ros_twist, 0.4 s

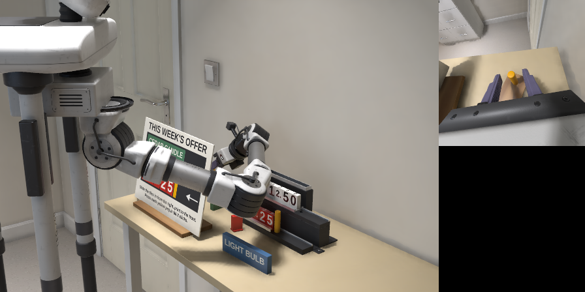R 484 457 79, -58 51 -63, 67 74 -1, 44. Base. Camera 559 -1395 753, -3 95 -31, 100 3 0

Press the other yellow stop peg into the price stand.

twist: {linear: {x: -0.007, y: 0.004, z: -0.018}, angular: {x: 0.00, y: 0.00, z: 0.00}}
gripper: {position: 0.044}
cmd_vel: {linear: {x: 0.000, y: 0.000}, angular: {z: 0.000}}
